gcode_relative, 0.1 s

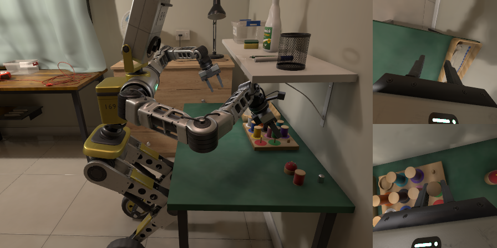R 583 -184 785, 58 -1 -82, -2 -100 0, 29. L 408 294 830, 42 -3 -91, 90 -6 42, 49. Base. Camera 246 -1012 1212, -1 91 -42, 100 0 -3

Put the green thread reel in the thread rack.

T1 G91 G1 X0.0 Y0.7 Z-2.3 A0.0 B0.0 C0.0 S0.0
